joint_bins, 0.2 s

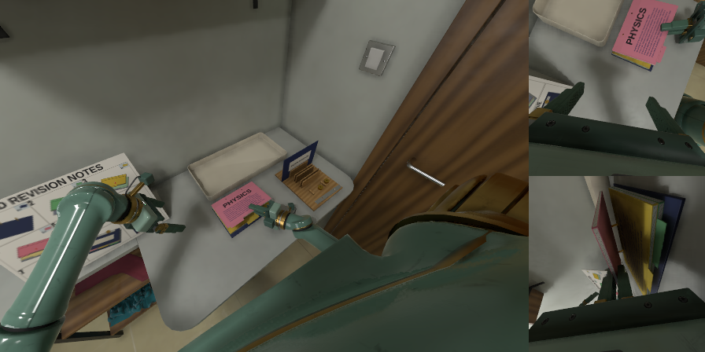R joints -8 15 -10 83 -62 28 150, 441 -181 57, 84 51 -19, -21 -2 -98, 5. L joints 37 21 -38 98 83 -107 5, 478 81 186, 15 -41 -90, -95 -30 -2, 110. Torso joints 408. Base. Head -31 50. Camera 110 -40 681, 55 -33 -77, -51 -86 0

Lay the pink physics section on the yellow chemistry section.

130 126 129 123 129 132 123 0 128 128 128 128 128 128 128 255 128 128 128 128 128 128
